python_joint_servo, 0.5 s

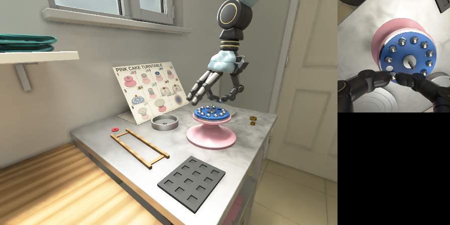R joints 19 35 16 120 -9 24 -58, 628 -38 141, 5 9 -99, 50 86 10, 8, tips 0 -18 158, 30 111 168, 0 14 160, -30 111 167. Torso joints 635. Base. Camera 311 463 315, 73 -58 -35, -63 -77 -4
arm.servo_j([0.338, 0.619, 0.272, 2.090, -0.156, 0.417, -1.017])
arm.gripper.move(0.008)
arm.move_thumb(0.000, -0.018, 0.158)
arm.move_index(0.030, 0.111, 0.168)
arm.move_middle(0.000, 0.014, 0.160)
arm.move_ring(-0.030, 0.111, 0.167)
torso.move(0.635)
base.move(0.000, 0.000, 0.000)

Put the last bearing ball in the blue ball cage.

arm.servo_j([0.327, 0.677, 0.247, 2.082, -0.175, 0.356, -1.011])
arm.gripper.move(0.000)
arm.move_thumb(0.000, -0.016, 0.157)
arm.move_index(0.030, 0.110, 0.168)
arm.move_middle(0.000, 0.010, 0.159)
